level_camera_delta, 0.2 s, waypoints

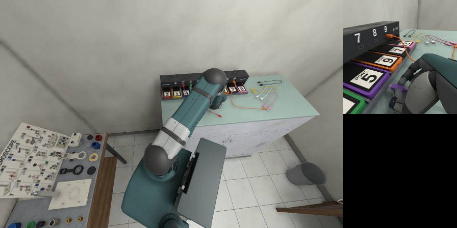R 364 766 696, -8 72 69, 98 -6 18, 1, tips 18 35 107, 18 58 108, 7 45 63. Base. Head -66 55. Camera 784, 0 82 57, 100 0 0

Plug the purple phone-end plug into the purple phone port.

R499502503500500500499t502519487i505481488m500500500
